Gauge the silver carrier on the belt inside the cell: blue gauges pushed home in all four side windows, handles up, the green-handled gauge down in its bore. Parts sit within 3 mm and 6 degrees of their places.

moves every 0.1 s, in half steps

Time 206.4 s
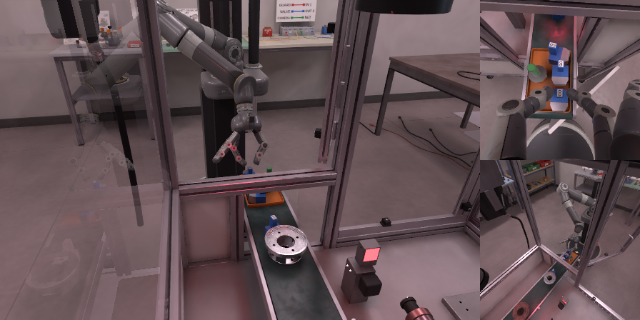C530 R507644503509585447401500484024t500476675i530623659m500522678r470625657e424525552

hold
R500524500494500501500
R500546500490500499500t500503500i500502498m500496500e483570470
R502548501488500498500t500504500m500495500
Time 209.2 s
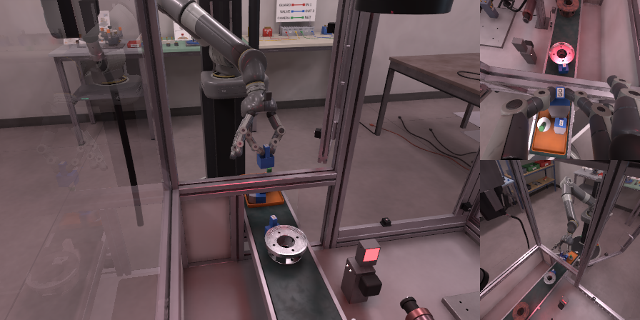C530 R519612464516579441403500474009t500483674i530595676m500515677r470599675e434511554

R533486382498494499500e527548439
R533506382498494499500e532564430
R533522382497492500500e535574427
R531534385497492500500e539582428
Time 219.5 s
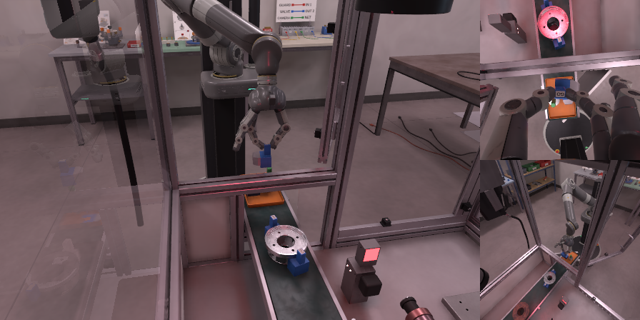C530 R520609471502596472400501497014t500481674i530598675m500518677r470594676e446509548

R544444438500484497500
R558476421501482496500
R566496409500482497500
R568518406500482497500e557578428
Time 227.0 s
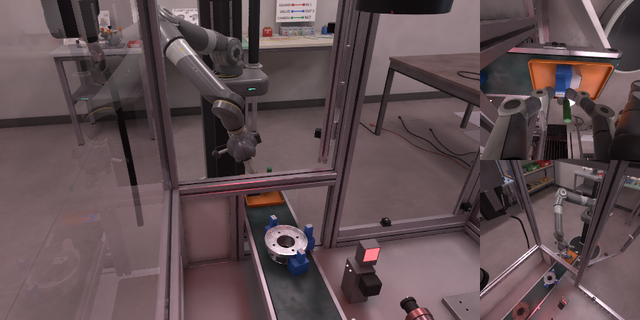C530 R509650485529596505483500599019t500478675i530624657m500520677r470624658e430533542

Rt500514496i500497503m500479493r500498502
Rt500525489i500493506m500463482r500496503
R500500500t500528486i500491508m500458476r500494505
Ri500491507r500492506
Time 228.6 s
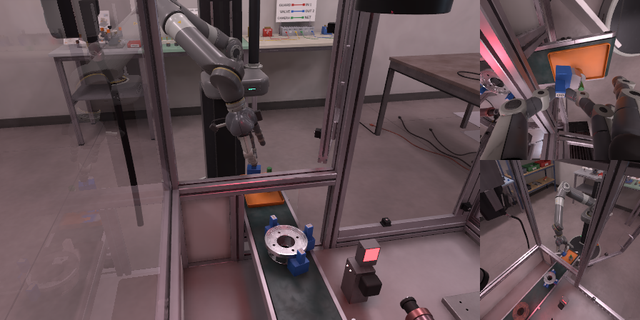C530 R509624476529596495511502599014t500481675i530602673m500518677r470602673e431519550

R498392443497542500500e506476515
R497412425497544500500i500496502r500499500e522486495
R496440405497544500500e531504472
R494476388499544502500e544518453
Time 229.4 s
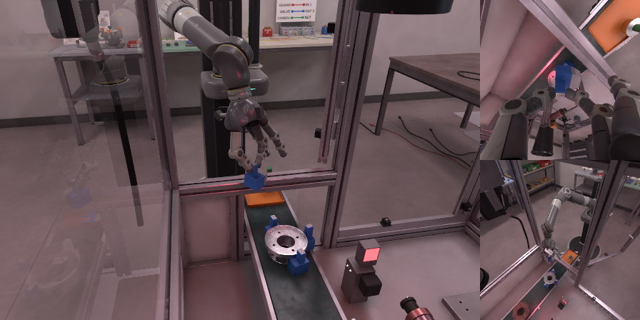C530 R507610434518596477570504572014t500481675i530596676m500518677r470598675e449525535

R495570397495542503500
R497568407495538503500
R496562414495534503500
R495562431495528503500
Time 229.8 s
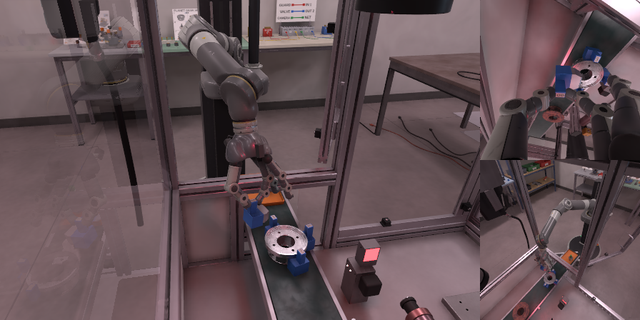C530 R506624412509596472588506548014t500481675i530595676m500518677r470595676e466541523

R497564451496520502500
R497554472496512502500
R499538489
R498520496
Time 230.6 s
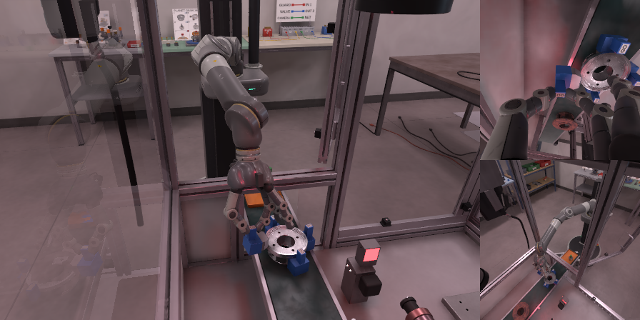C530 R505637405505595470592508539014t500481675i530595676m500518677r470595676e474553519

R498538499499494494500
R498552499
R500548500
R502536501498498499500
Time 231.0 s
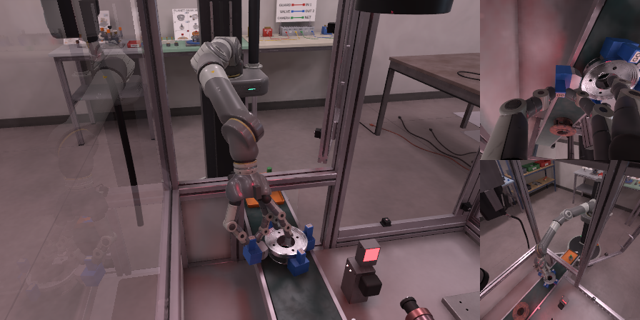C530 R505647405508595470591506541014t500481675i530595676m500518677r470595676e474560519

R503524503
R505508504
R513500506
R515498507501502496500
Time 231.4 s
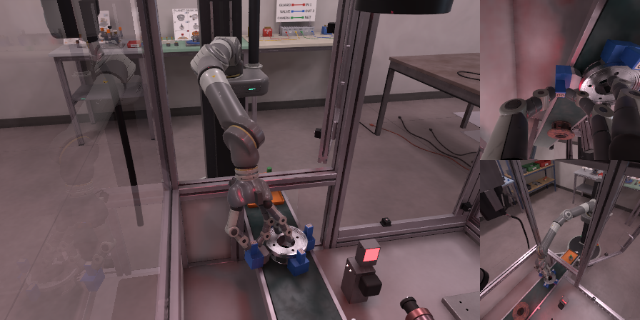C530 R506650406508595469591505542014t500481675i530595676m500518677r470595676e473560518

R515500507504500493500
R513502506505500491500
R515502507505500488500e491518498
R518500510e484514500
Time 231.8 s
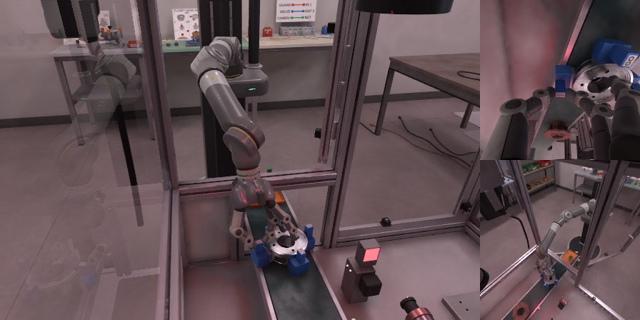C530 R510651407514595472591498541014t500481675i530595676m500518677r470595676e473563518

R516500508501500496500
R513498506
R506498502
hold
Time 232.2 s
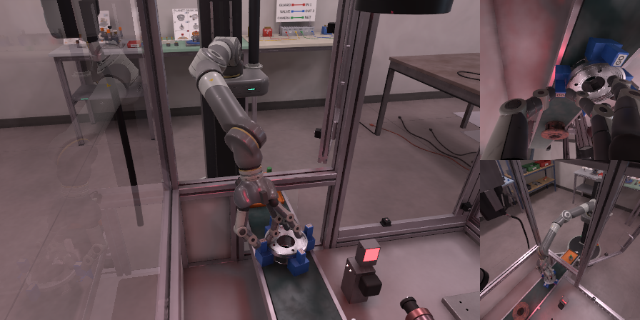C530 R512651408516595473591497541014t500481674i530595676m500518677r470595676e471563518

R503500503
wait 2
R502500501t500514495m500477490
R500500500t500499500m500499500
Rt500498500m500501500
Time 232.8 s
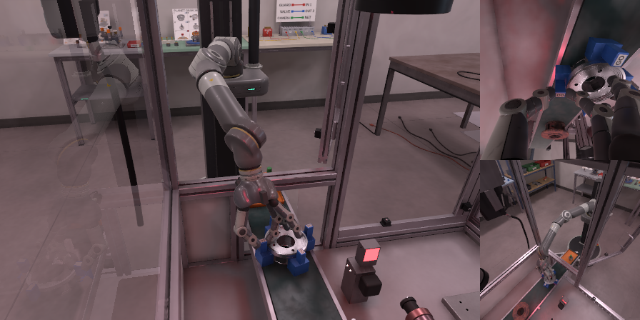C530 R512651408516595473591497541015t500480675i530595676m500519678r470595676e471563518

Rt500497500m500502500
Rt500497500m500503500
Rt500496500i500508496m500505500r500508496
Rt500495500i500517491m500505500r500517491
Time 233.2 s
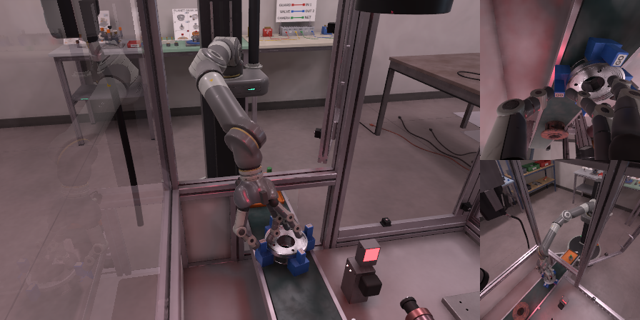C530 R512651408516595473591496541023t500476675i530596676m500522678r470596676e471563518

R497496500t500495500i500517490r500517490
R497480500t500497500i500516489r500515490
R499460502502494501500t500499500i500516488m500499500r500515488
R499448510505480504500t500504500i500510492m500494499r500510492
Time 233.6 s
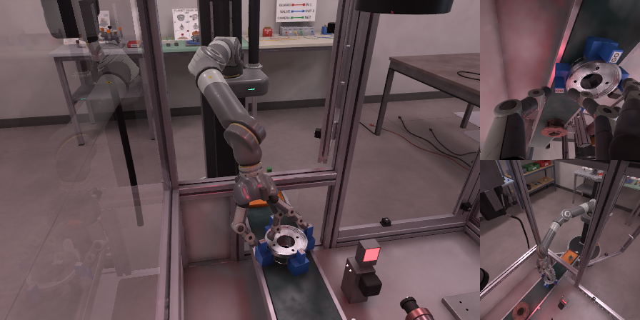C530 R512647408516595473590497543030t500472675i530617663m500525678r470616664e471561519

R502448520511464506500t500501501i500508494m500500501r500509493
R504438529514448512500t500504499i500501499m500494498r500502498e534506494
R506424539517434517500t500499501i500502498m500503501r500503498e556506495
R508416553519422521500e561496499
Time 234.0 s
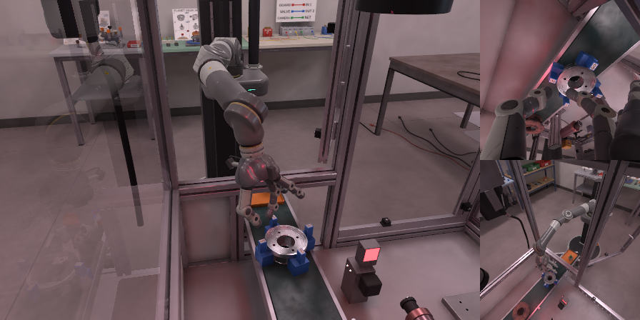C530 R513633415516598488568498573023t500474675i530623658m500521677r470623658e477560518

R509418565516414524500e543482499
R509438567512416526500t500499500e506470505
R513456568508422528500e478466508
R513472566505432525500
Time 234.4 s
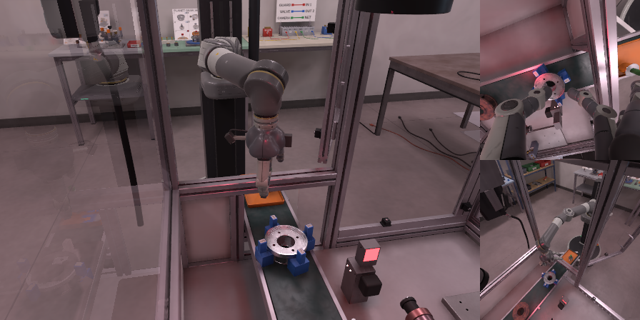C530 R515620427502600500520499598029t500473676i530624657m500525678r470625657e477554519

R512488564502442520500
R509498565500450518500
R509500565500452516500
R511504569497448516500
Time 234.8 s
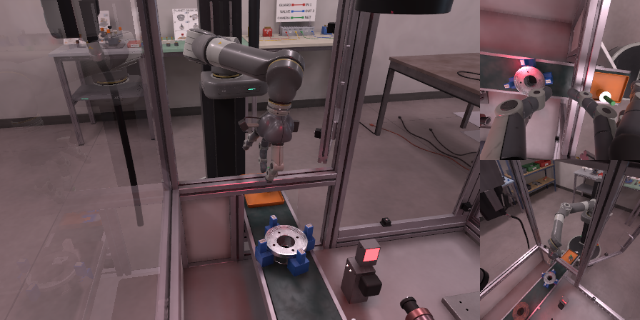C530 R517617443486599496472500596029t500473676i530624657m500525678r470625657e465547522

R511504571494446516500
R511506577494444516500
R511510577492442516500
R512520580487438515500e441500521
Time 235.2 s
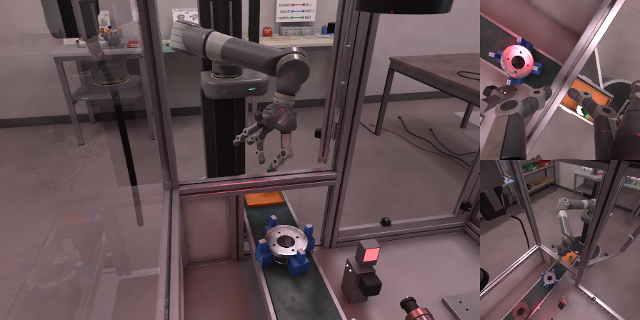C530 R520619459478596481434499575029t500473676i530624657m500525678r470625657e453541527

R510522581486436514500e437516520
R509528583485436511500e432528522
R508534585482434509500e427540525
R508536585482434506500e424554528
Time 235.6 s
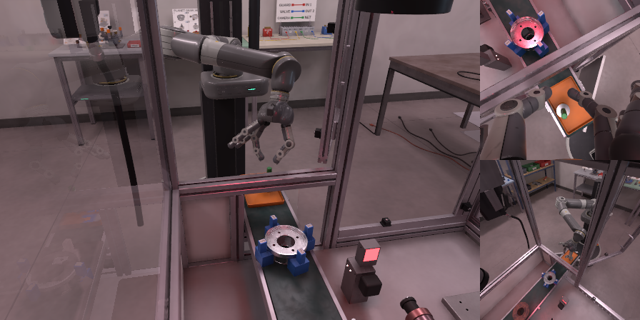C530 R522625476485590459406499534029t500473676i530624657m500525678r470625657e438547532

R507534582482434503500e415570536
R505538575482438500500e420582543
R505546556486454498500e438580537
R505548535491472498500e460570526
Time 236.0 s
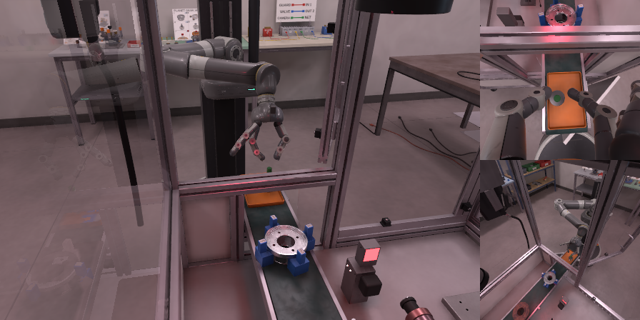C530 R523633492505583444401499490029t500473676i530624657m500525678r470625657e422563539

R503540515496488499500
R499528504
R499514502
R500504500
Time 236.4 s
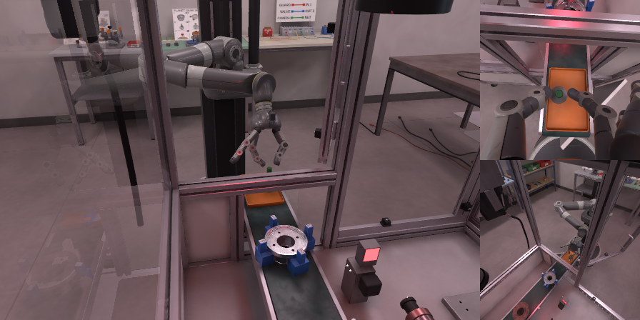C530 R524639494509582443401499484029t500473676i530624657m500525678r470625657e420569541

hold
hold
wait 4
R502522501
R503540500t500504500m500495500e497538500
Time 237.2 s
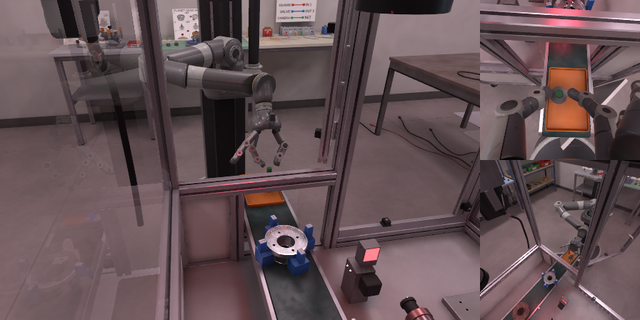C530 R524641494508582443401499485029t500473676i530624657m500525678r470625657e420570541

R503540500t500512500m500488500
R500528500t500509500m500492500
R500514500500498500500t500508498i500498502m500488496r500497502
Rt500515493i500495505m500475487r500494505
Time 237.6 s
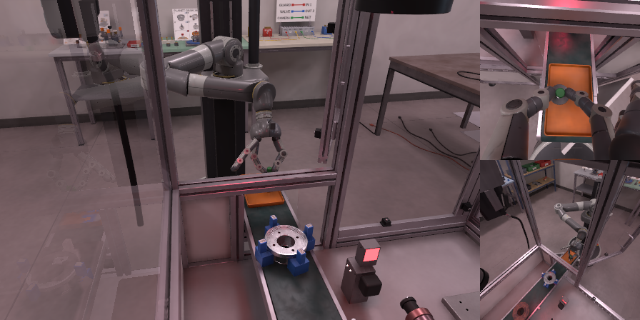C530 R524647494509582443401499484014t500480676i530624657m500518679r470624657e421576541

R499502502t500524487i500493506m500461476r500493506
Rt500526486i500492506m500459475r500492506
Rt500527487i500492506m500459476r500492506
Rt500522490i500492506m500465481r500492506
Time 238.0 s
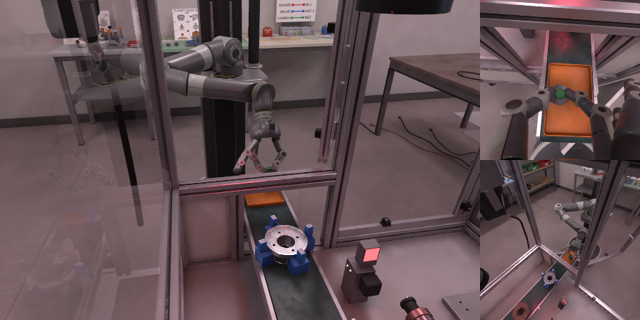C530 R524648494509582443401500484011t500482674i530616664m500516677r470615665e420576541

Rt500516493i500492505m500472487r500492505
Rt500511496i500492505m500480492r500492505
Ri500492505r500492505
Ri500492505r500492505
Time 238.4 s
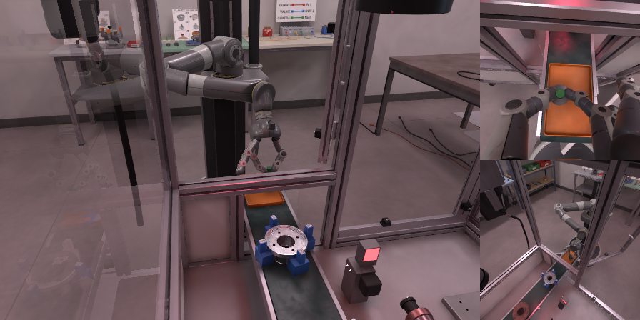C530 R524648494509582443401499484012t500481675i530606670m500516677r470606671e420576541

Ri500492505r500492505
hold
hold
hold
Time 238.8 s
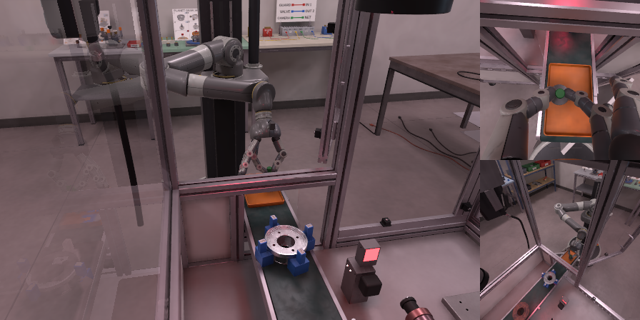C530 R524648494509582443401500484013t500481675i530599675m500517678r470598675e420576541

Rt500506498m500490496
Rt500499500i500501499m500499500r500501499
Rt500498500m500501500
Rt500498500m500502500
Ri500501500r500501500
hold
Rt500504499i500523484m500493498r500524484
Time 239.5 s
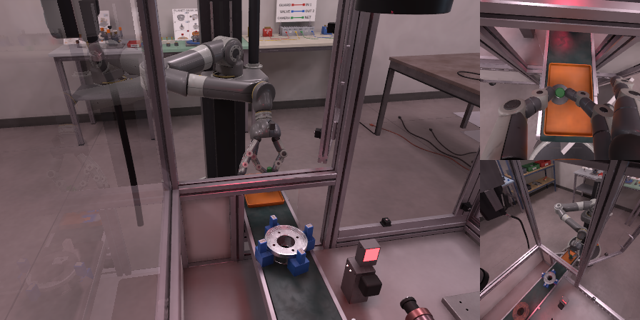C530 R524648494509582444401500484017t500478675i530600674m500519678r470600675e420576541

Rt500509497i500517489m500484494r500517489
Rt500514495i500506496m500477491r500506495
Rt500514494i500492505m500478490r500496502
Rt500515494i500492505m500477490r500492505
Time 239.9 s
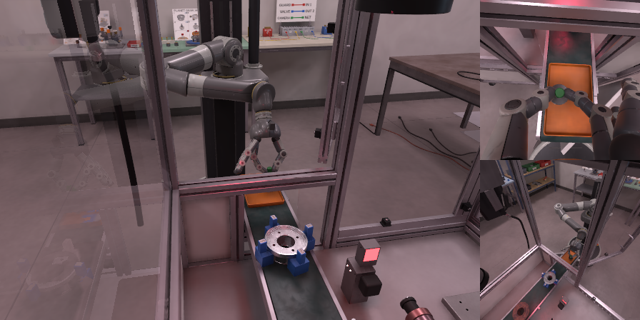C530 R524648494509582444401500484012t500480675i530612667m500516677r470611667e420576541

Rt500516494i500492505r500492505
Ri500492505m500476489r500492505
Rt500516493i500492505m500475488r500492505
Rt500517493i500493504m500474488r500492504
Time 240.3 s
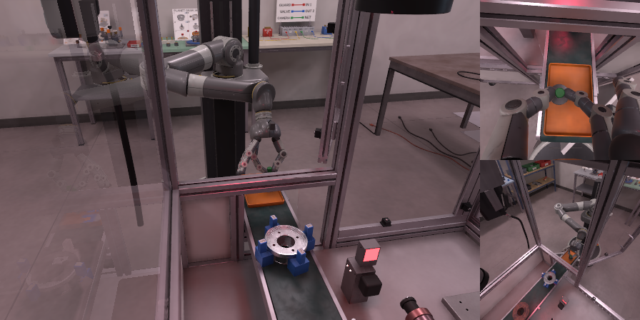C530 R524648494509582444401500484012t500481675i530602673m500516677r470603672e420576541

Rm500473487r500493504
Rt500518493m500472487
R501486498t500519492i500498501m500471486r500496502
R501464496m500470485e497482500
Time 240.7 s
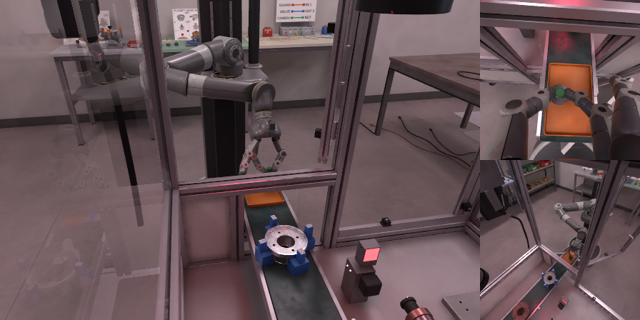C530 R524647494509582444401500484012t500481675i530598675m500516677r470597676e420575541

R501436483498498499500t500521491m500467483
R501412464500496500500t500523489i500499500m500464480
R502396447500494500500t500526487m500460477e497440503
R503386440500492500500t500527487i500499500m500459476e499452504
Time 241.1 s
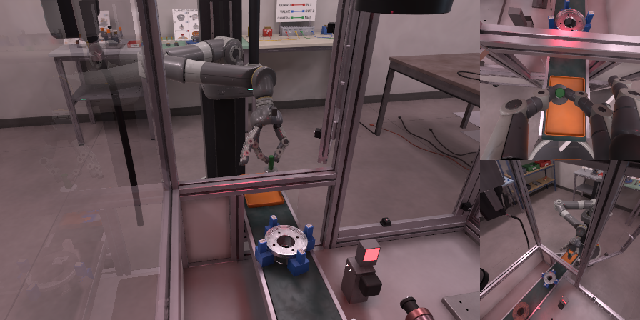C530 R525630486511582444402500481011t500481675i530596676m500516677r470595677e420565541

R503382434500492500500t500527486i500498501e504452501
R504384430500490500500e510456498
R507404417498490499500e515472492
R506430396498490499500e529496477
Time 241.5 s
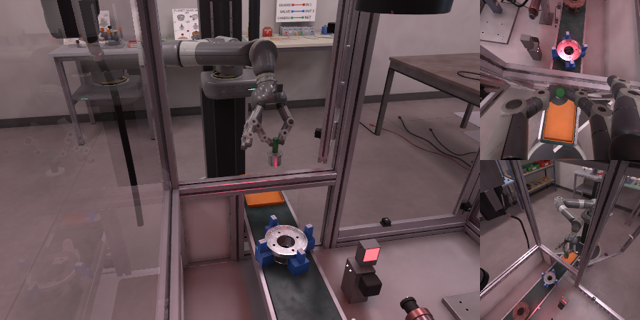C530 R526606470515582445403500474011t500482675i530595677m500516677r470595677e422556540

R506464380498492499500e537520468
R508500374498492499500e545542462
R506530377498492499500e548560462
R505556385497492500500e545566467
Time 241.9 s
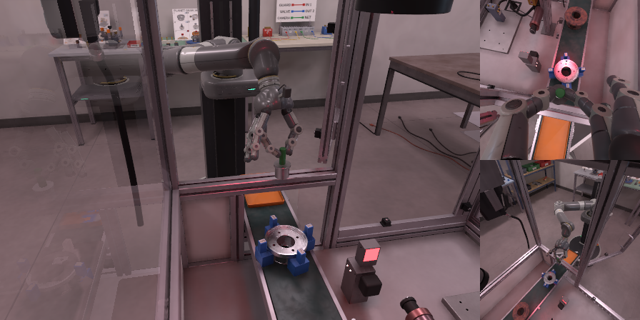C530 R528605443518583447405500467011t500482675i530594677m500516677r470595677e432563532

R506574393496492499500
R506580399496492499500e549566476
R504580414496494499500e549564478
R503578437496496499500
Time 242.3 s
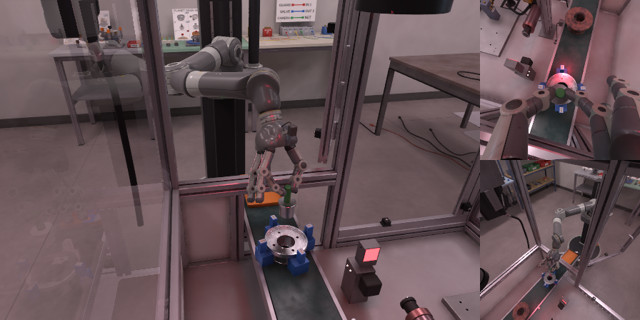C530 R529622421522583448408500461011t500482675i530594677m500516677r470595677e444577526

R503564466496498499500
R500546487
R501526498497500500500
R500510503
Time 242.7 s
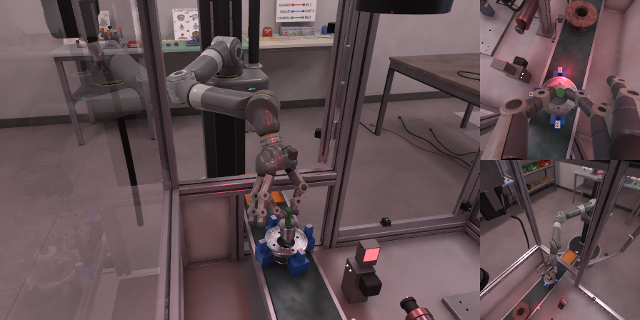C530 R529633416523582448408500460011t500482674i530594677m500516677r470595677e448582525

hold
Rt500526487m500458475
hold
R500506503499500502500
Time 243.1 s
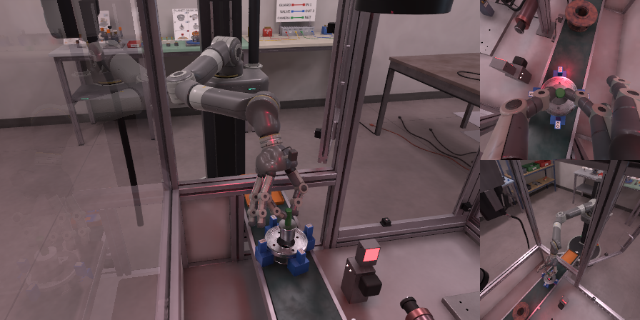C530 R529633416523582447408500460011t500482675i530594677m500516677r470595677e447583525

R500524503498500506500
R502538501e507524501
R500542500
R499538502499500502500
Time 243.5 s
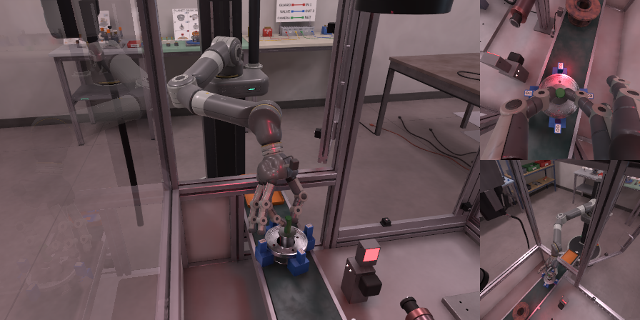C530 R530641416520582447408497460011t500482675i530594677m500516677r470595677e448587526

R499528502
R500520503
R499514502
R499510502
